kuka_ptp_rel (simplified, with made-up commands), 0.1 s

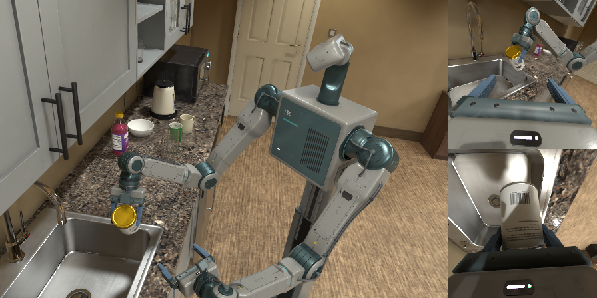R joints 35 8 84 25 -104 -44, 699 -250 155, 25 28 -93, -75 66 -1, 76. L joints 33 0 72 -99 93 -69, 663 35 213, -2 -99 -16, -99 0 11, 110. Torso joints 918. Camera 1091 632 1028, -58 -64 -50, -78 62 11

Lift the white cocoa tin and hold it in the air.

R: PTP_REL {A1 -1.58, A2 0.09, A3 2.60, A4 2.04, A5 2.50, A6 1.79}
R: GRIP(65.7)
L: PTP_REL {A1 1.22, A2 -1.27, A3 -2.99, A4 -0.90, A5 0.06, A6 -2.50}
